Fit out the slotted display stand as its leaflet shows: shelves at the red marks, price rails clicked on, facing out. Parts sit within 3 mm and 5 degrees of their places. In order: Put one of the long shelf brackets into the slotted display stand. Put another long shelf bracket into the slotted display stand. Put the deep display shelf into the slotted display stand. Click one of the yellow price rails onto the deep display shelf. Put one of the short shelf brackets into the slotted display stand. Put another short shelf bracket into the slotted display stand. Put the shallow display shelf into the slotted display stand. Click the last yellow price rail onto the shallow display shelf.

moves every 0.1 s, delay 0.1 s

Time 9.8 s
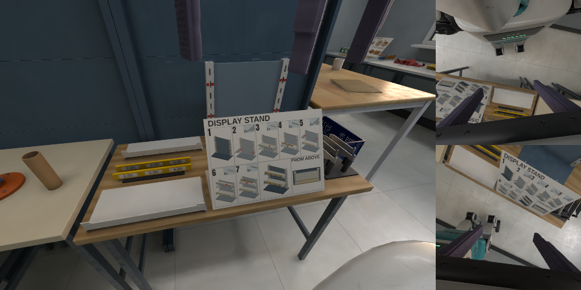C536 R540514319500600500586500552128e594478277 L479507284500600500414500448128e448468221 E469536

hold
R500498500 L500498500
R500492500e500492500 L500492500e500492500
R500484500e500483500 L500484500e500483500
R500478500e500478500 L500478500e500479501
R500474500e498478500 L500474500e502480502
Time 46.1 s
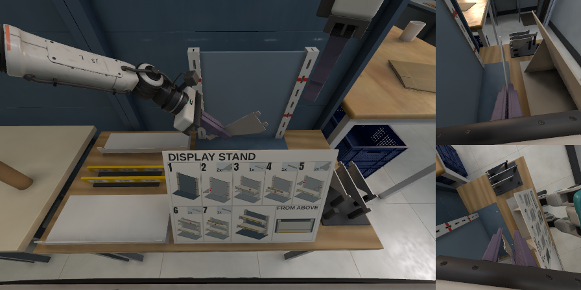C551 R549555328500600501452500413028e605501281 L507601341570571504506499400003e412514295 E500551

R515507494500482499500 L490506503494484505500e508482496
R516508494500482499500 L491506502495483505500e514480497
R516509494499482500500 L491507502495483505500e515480496
R515508494499482500500 L491507502495484505500e517482497
R515508494500482500500 L491507502494484505500e514486497
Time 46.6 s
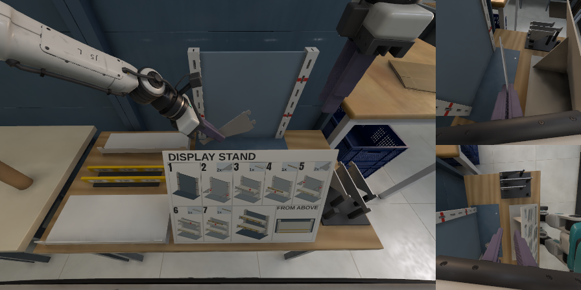C551 R558559325500600500485500401028e612506276 L502605342559579517538491408003e418503293 E500551

R515508494501482499500 L490506502495483505500e509491498
R516508494501482498500 L490506501495483505500e506494498
R516508494501482498500 L491506501495483504500e506496499
R516508495501482499500 L490507501495483505500e507497500
R516508495501482499500 L490507501494483505500e509496500
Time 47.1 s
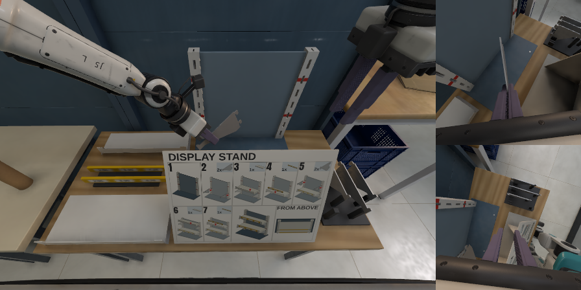C551 R567564322501600502520502402028e619511271 L496609343544586525566488426003e425498292 E500551

R516508495502482498500 L491507500494483505500e511496500
R516508494502482498500 L490507500495483505500e511497500
R515508494501482498500 L490506500495483505500e511497500
R515508494501482498500 L489506499495483505500e512498500
R516508495501482498500 L490507499495483505500e513499501
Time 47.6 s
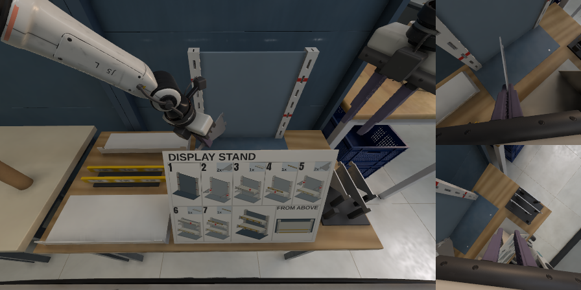C551 R575568319503600506552504415028e626516264 L491613343526593526587489452003e430497293 E500551

R516508495501482498500 L490507499495483505500e510503503
R516508495502482498500 L491507499495483505500e504507504
R515508494502482498500 L490507500495483505500e500512506
R515508494501482498500 L491506502495484505500e498515507
R515508495501482498500 L492505504496484505500e498517508
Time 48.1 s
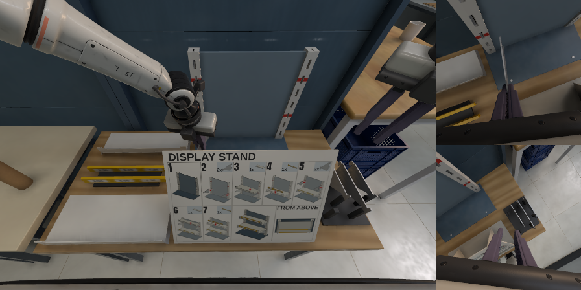C551 R584573316503599511579504438028e631521256 L485617342508597522599495484003e434500295 E500551

R516508495501482498500 L493505506497487504500e497517507
R516508494501482498500 L495503507498491502500e497515506
R515508494502482498500 L497501504499495501500e497508503
R515508495502482498500
R516508494501482498500
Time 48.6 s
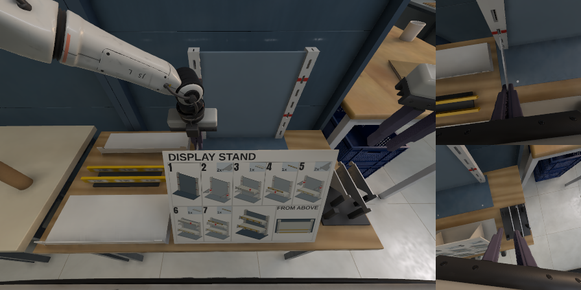C551 R592577313502599515595502469028e635527246 L482619345500599517600500502003e433509298 E500551

R515508495501482499500 L501499501
R514507495501483499500
R513507495501484498500
R508504497501490498500
R503501499
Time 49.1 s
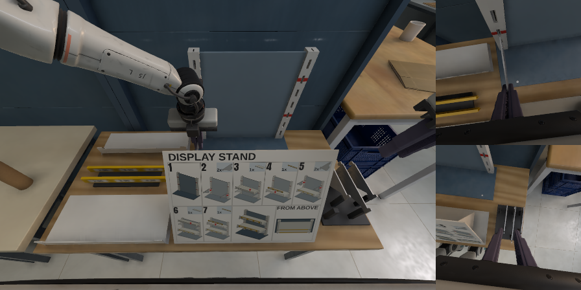C551 R600581311500599517600500499028e637532236 L482619345500598517600500502003e433509299 E500551

hold
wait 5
L500498501
L499498503e497503501
L499498505e495505501
L499499505e495507502
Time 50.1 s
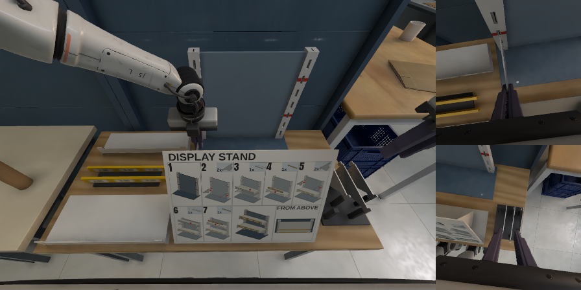C551 R600582310500598517600500502028e637532236 L482619346500598517600500502003e432509299 E500551

L499499505e495507502
L500499505e496507502
L500500505e497507502
L500500506e497507502
L500499506e497508502
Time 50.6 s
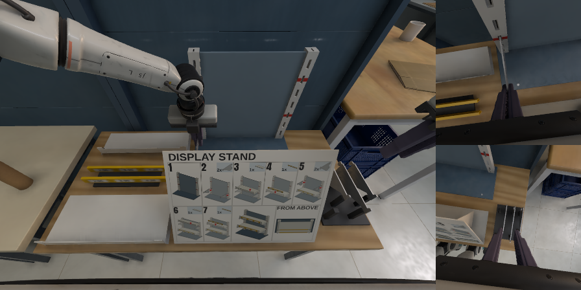C551 R600582310500598517600499502028e638532236 L482619348500598517600500502003e430513300 E500551

L500499505e497506501
L500500504e497506501
L500502503e496507501
L500505501e497507501
L500504501
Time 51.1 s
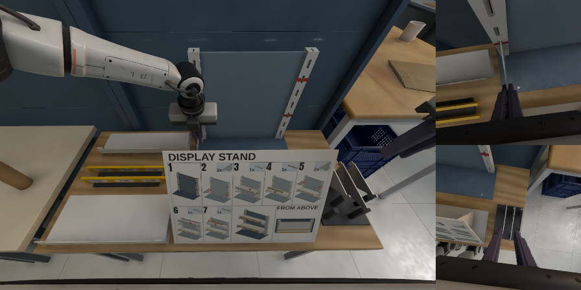C551 R600582310500598517600500502028e637532236 L482619351500598517600500502003e428518301 E500551

L500504500
L500505500
L500505500
L500504500
L500503500
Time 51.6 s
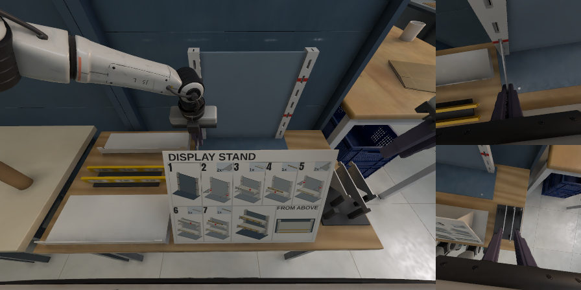C551 R600582310500598517600499502028e637532236 L482622351500598517600500502003e428520301 E500551

hold
hold
L500500500
L500499500500500500529
hold
hold
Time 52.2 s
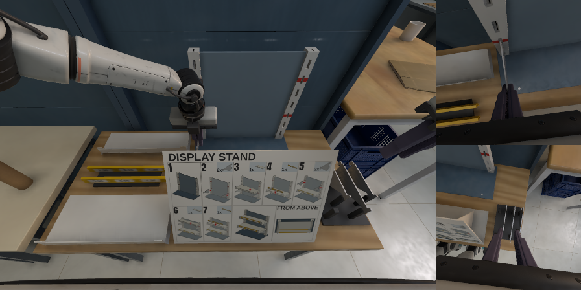C551 R600582310500598517600499502028e637532236 L482623351500598518600500502003e428520301 E500551

hold
hold
hold
hold
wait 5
R503512497500500500496 L500485499
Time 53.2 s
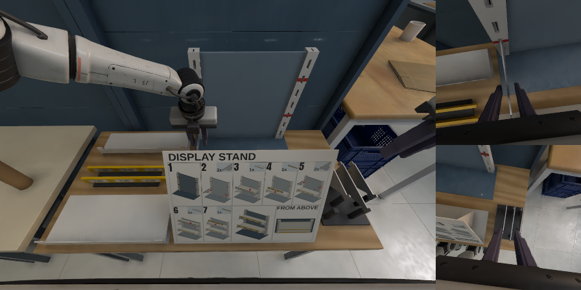C551 R600582310500598517600500502028e637532236 L482622351500598518600500502032e428520301 E500551

R505526495 L500469498500501500500
R507535493 L498464496500504500500
R509540492 L494467495500508499500
R509542493 L488473493501513499500
R507542493 L482478490501517499500
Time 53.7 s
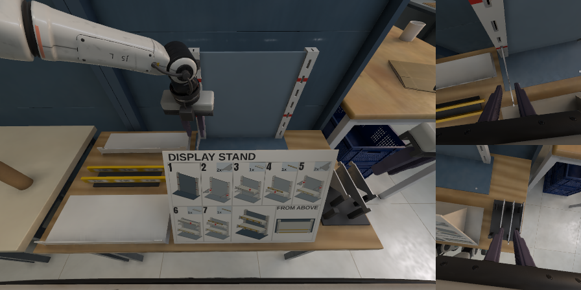C551 R604599307500599517600500502024e638536230 L480607349502598519600499493032e423512298 E500551

R506541494 L479482488501518499500
R505539495 L477485487501518499496
R503531497 L476487487501518498500
R501522499 L475489486501518498500
R500511500 L475490486501518499500
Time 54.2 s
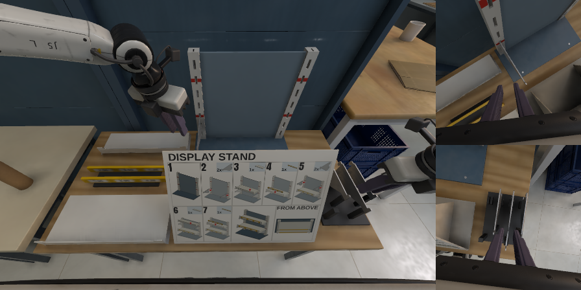C551 R607619305500599517600500502024e638537227 L468597342512597520591497459028e404508289 E500551

L475490486501517499500e470501478
L474491485501517499500
L474492485501518499500
L474491485501518499500
L474491485501518499500
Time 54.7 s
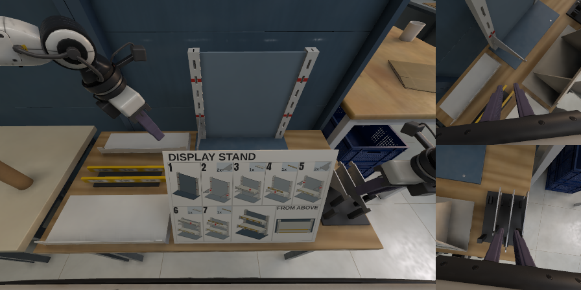C551 R607621305500598517600500502024e638537227 L454592334521596517572497431028e386511276 E500551

L474492485501518499500
L474492485501518499500
L474492485501518499500
L474492485501518499500
L474491485501518499500
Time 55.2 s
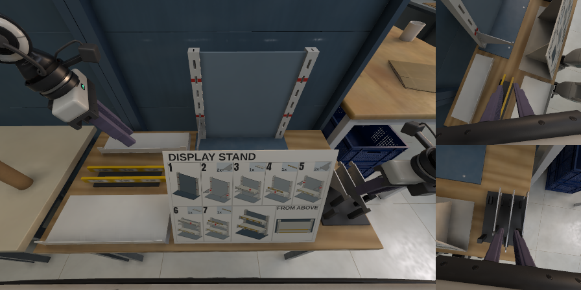C551 R607620305500598517600500502024e638537227 L441588326528595512547498412028e373517261 E500551

L474491485501518499500
L474492485501518499500
L474492485501518499500
L476493486501516499500
L480494489501513500500
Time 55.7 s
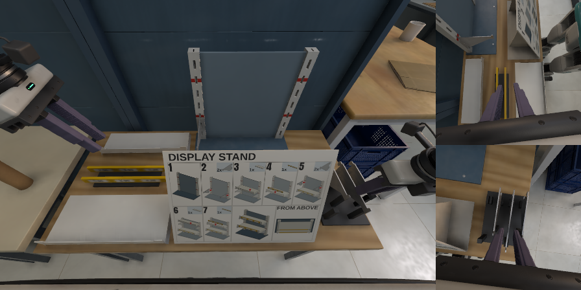C551 R607620305500598517600500502024e638537227 L426583318533594505515500401028e367523249 E500551

L489497493500508500500
hold
hold
hold
R500509501
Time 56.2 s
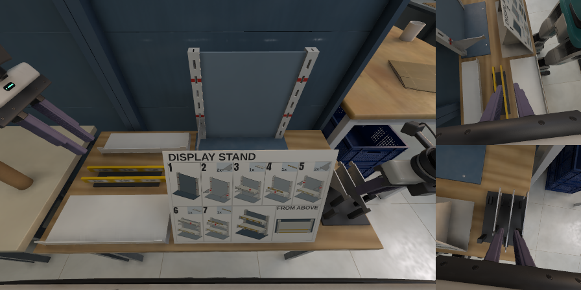C551 R607620305500598517600499502024e638537227 L421581314534594501502500400028e366525246 E500551

R500518501500500501500
R501524500
R501526500
R500523501
R499518500
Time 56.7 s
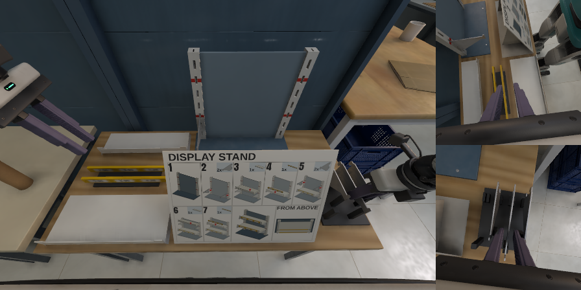C551 R607632305499599517600500502024e638537230 L421582315534594501502500400028e366525246 E500551

R500509500
hold
R500500500
R500500500500500500476
hold
hold
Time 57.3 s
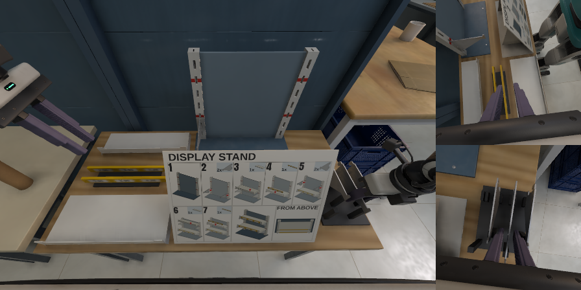C551 R607635305499599517600500502024e638538232 L421582315534594501502500400028e366525246 E500551

hold
hold
hold
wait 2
R500487500
R500473501
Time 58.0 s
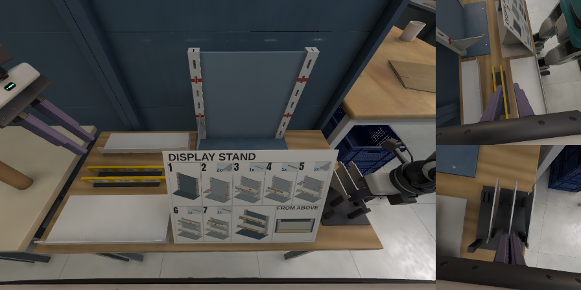C551 R607635305499599517600500502003e638538232 L421582314534594501502500400028e366525246 E500551

R499461504
R496455507
R491455517
R484461526
R475472533
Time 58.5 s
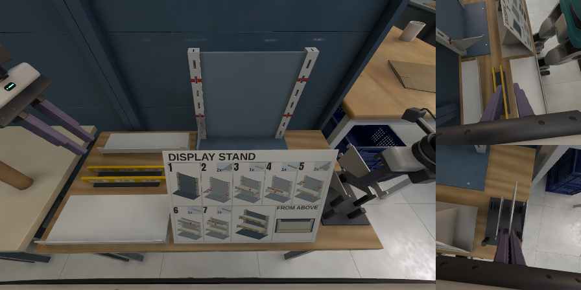C551 R604613311499599517600500502003e638536231 L421581315534594501502500400028e366525246 E500551

R468483536
R463495535e487490549
R461505533
R461512531
R460519529
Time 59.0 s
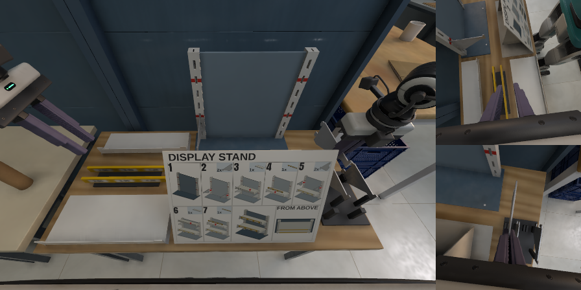C551 R585609329500599516600500501003e632532257 L421582315534594501502500400028e366525246 E500551

R463521529
R467521529
R477515527
R488509523
R496503514502500500500
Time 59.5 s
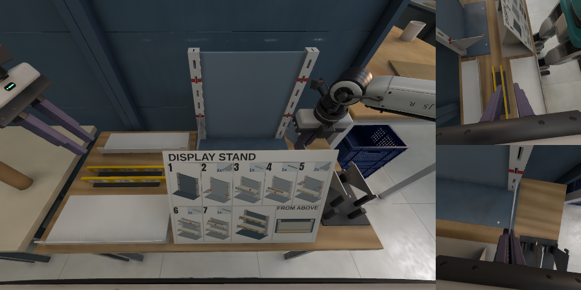C551 R569618343500599516600500502003e619535278 L421582314534594501502500400028e366525246 E500551

hold
R500499500
hold
hold
R500499502
R500499503
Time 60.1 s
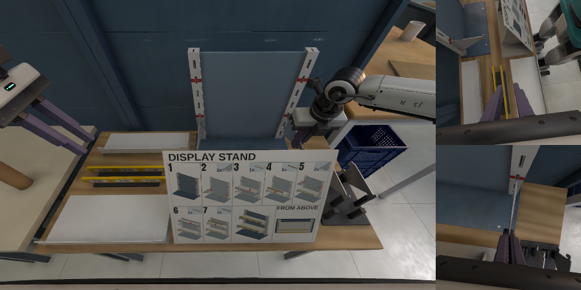C551 R567619346500598517600500502003e617535281 L421582314534594501502500400028e366525246 E500551

R500499504
R500499505
R500499506
R500499506
R500499505
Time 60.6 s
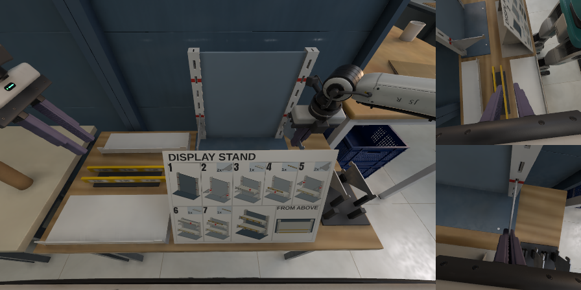C551 R567619349500598517600500502003e615535282 L421582314534594501502500400028e366525246 E500551

R500499505
R500500505
R500500505
R500501504501500500500
R500502502
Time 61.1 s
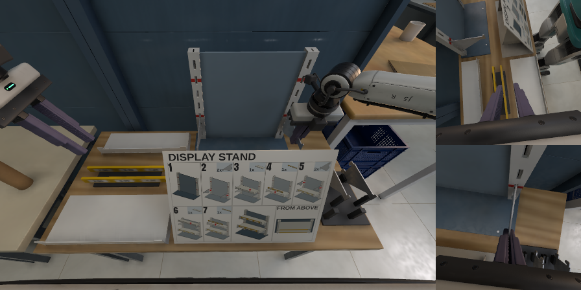C551 R567619352500599517600500502003e614536283 L421582314534594501502500400028e366525246 E500551

R500503501
R500504501
R500505501
R500505501
R500504501
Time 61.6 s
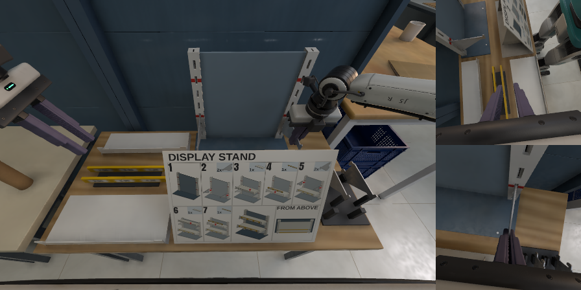C551 R567622352500598517600500502003e613537284 L421582315534594501502500400028e366525246 E500551

R500503501
hold
hold
R500501500
R500500500500500500529
hold
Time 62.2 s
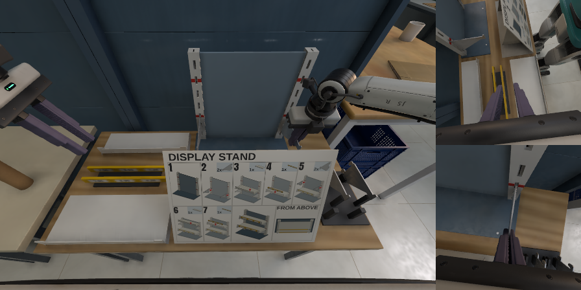C551 R567623352500598518600500501003e613537284 L421582315534594501502500400028e366525246 E500551

hold
hold
hold
hold
hold
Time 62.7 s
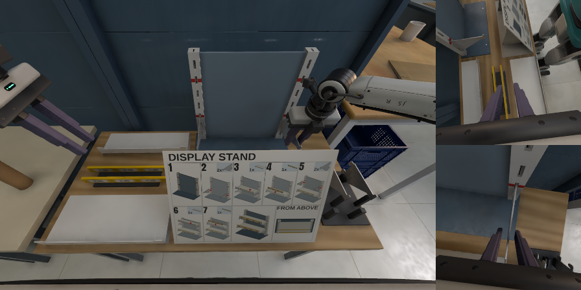C551 R567622352500598518600500501032e613537284 L421582315534594501502500400028e366525246 E500551

hold
R501483499 L499509490
R501466497 L497519478
R504458492e509480490 L496527469
R510459485 L497530466
R518464476499500500500 L497531465
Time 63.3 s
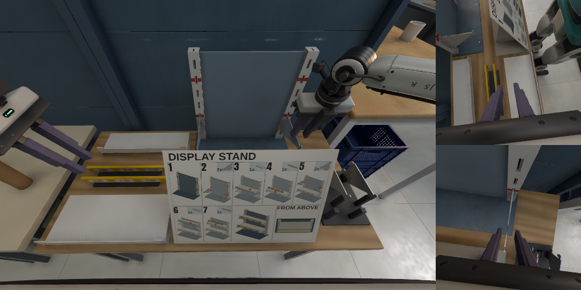C551 R569608350500598519600500502032e616531281 L420590304534594501502500400028e363530239 E500551

R525469468 L497532464
R529474463 L497533464
R530476462499500500496 L497533465
R531479461 L497534467
R532480461 L497535469
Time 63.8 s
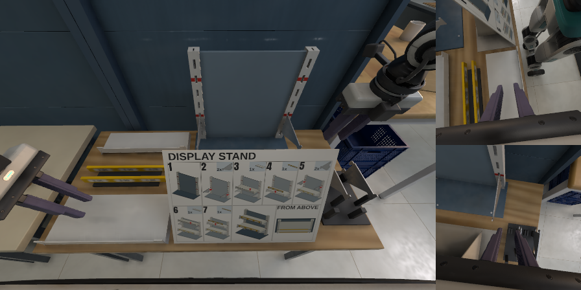C551 R583591331499598518600500502032e629527262 L418608285534594501502501400028e363541218 E500551

R532480461 L497537473
R530482462 L498538478
R525486470 L498532487e501494498
R518490478 L499523495e498490507
R510495489 L500512499
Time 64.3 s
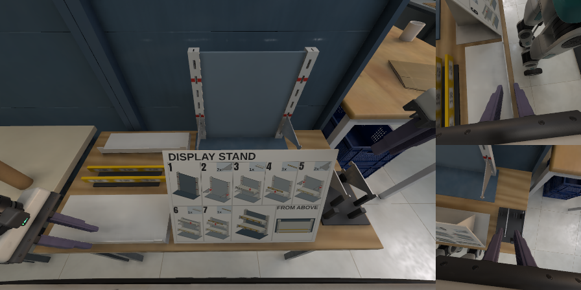C551 R599582313499598518600500502028e637532239 L417628274535594501502500400028e365543207 E500551

L500504500
R500500500
hold
L500501500
L499507500500501500500
